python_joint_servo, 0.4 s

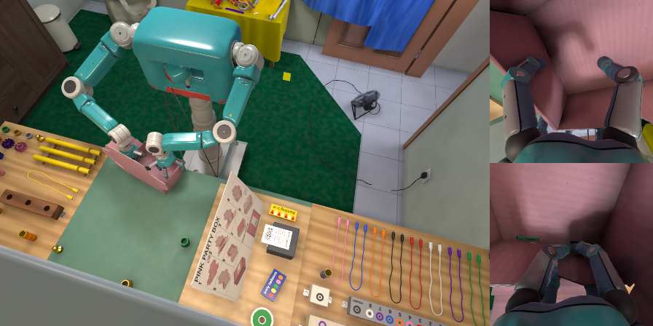R joints 53 44 -69 101 -121 80 -62, 439 -194 24, 10 -1 -99, 62 -78 7, 3, tips 0 -7 124, 6 0 121, 0 9 122, -7 0 123. L joints 64 9 -68 74 -122 94 -7, 434 5 45, 3 12 -99, 18 -98 -12, 94, tips 0 56 123, 53 0 123, 0 -51 123, -58 0 122. Torso joints 471. Base. Camera 933 481 1253, -45 -11 -88, -25 97 1
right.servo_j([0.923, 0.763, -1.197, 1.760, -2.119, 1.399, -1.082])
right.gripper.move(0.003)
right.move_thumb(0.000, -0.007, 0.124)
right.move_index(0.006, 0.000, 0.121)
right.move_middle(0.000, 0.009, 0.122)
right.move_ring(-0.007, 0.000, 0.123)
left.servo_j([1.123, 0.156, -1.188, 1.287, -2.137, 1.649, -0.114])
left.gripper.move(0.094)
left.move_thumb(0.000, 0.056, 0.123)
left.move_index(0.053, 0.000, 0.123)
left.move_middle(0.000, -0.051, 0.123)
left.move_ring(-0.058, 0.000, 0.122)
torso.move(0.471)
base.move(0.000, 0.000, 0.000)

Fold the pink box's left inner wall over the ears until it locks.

right.servo_j([0.916, 0.760, -1.199, 1.747, -2.109, 1.395, -1.089])
right.gripper.move(0.000)
right.move_thumb(0.000, 0.016, 0.108)
right.move_index(-0.026, -0.002, 0.091)
right.move_middle(0.000, -0.020, 0.100)
right.move_ring(0.026, -0.002, 0.092)
left.servo_j([1.123, 0.155, -1.188, 1.285, -2.148, 1.664, -0.058])
left.gripper.move(0.093)
left.move_thumb(0.000, 0.055, 0.123)
left.move_index(0.057, 0.000, 0.123)
left.move_middle(0.000, -0.050, 0.123)
left.move_ring(-0.051, 0.000, 0.123)
